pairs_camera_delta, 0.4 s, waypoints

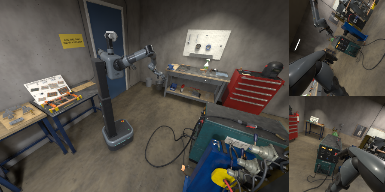R 231 -230 1414, 31 73 61, 74 21 -64, 96, tips 16 -13 122, 29 106 123, 6 107 125, -18 107 121. L -204 -452 1769, 37 69 62, -73 -19 65, 96, tips 17 12 122, 29 -106 123, 6 -107 125, -18 -107 121. Base. Camera 822, 3 -85 -53

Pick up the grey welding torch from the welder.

R: position x=+1 y=+1 z=+0 thumb thumb_x=+0 thumb_y=+0 thumb_z=+0 index index_x=+0 index_y=+0 index_z=+0 middle middle_x=+0 middle_y=+0 middle_z=+0 ring ring_x=+0 ring_y=+0 ring_z=+0 | L: position x=+1 y=+0 z=+0 grip=-1 thumb thumb_x=+0 thumb_y=+0 thumb_z=+0 index index_x=+0 index_y=+1 index_z=+0 middle middle_x=+0 middle_y=+0 middle_z=+0 ring ring_x=+0 ring_y=+0 ring_z=+0 | base forward=+111 left=-6 turn_left=-6.5
